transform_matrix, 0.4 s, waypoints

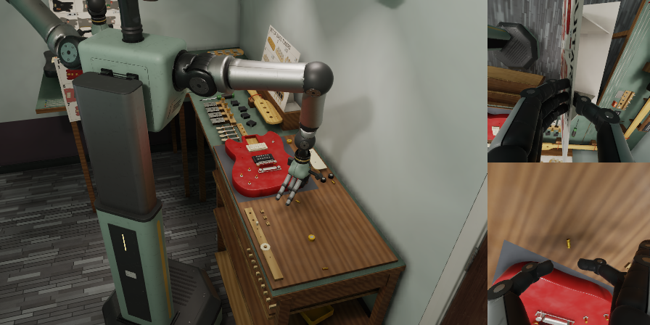R 224 -545 68, -2 1 -100, -94 35 2, 34, tips 0 -31 129, 23 103 129, 0 20 131, -23 103 129. L 433 413 402, 6 5 -100, 72 69 8, 0, tips 0 9 144, 23 -6 146, 0 -6 146, -23 -6 145. Base. Camera -1059 -747 1122, 77 26 -59, 33 -94 2
right matrix: -0.353 -0.936 -0.017 0.224 -0.936 0.353 0.012 -0.545 -0.006 0.020 -1.000 0.068; gripper: 0.034; thumb: 0.000 -0.031 0.129; index: 0.023 0.103 0.129; middle: 0.000 0.020 0.131; ring: -0.023 0.103 0.129
left matrix: -0.697 0.715 0.055 0.433 0.717 0.695 0.052 0.413 -0.001 0.076 -0.997 0.402; gripper: 0.000; thumb: 0.000 0.009 0.144; index: 0.023 -0.006 0.146; middle: 0.000 -0.006 0.146; ring: -0.023 -0.006 0.145
base: 0.000 0.000 0.000

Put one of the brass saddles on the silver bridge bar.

right matrix: -0.358 -0.934 -0.011 0.220 -0.934 0.358 0.009 -0.548 -0.004 0.014 -1.000 0.046; gripper: 0.022; thumb: 0.000 -0.021 0.129; middle: 0.000 0.018 0.131
left matrix: -0.697 0.715 0.057 0.434 0.717 0.695 0.052 0.413 -0.002 0.078 -0.997 0.403; thumb: 0.000 -0.013 0.131; index: 0.023 0.007 0.139; middle: 0.000 0.007 0.139; ring: -0.023 0.009 0.138
